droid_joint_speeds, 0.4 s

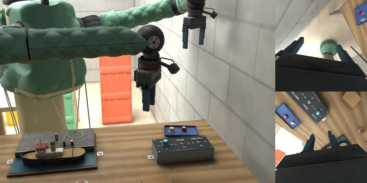R joints 100 32 -95 93 -82 90 -145, 822 -76 982, -1 0 -100, 43 -90 0, 44. L joints 119 67 -104 115 -74 98 -133, 652 391 1089, 0 0 -100, 0 -100 0, 110. Torso joints 563. Camera 1429 -712 1349, -68 65 -34, 70 72 -1

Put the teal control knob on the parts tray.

[-0.18, -0.16, -0.03, -0.27, -0.14, -0.13, -0.45, 0.60, 0.00, 0.00, 0.00, 0.00, 0.00, 0.00, 0.00, 0.00, 0.000]
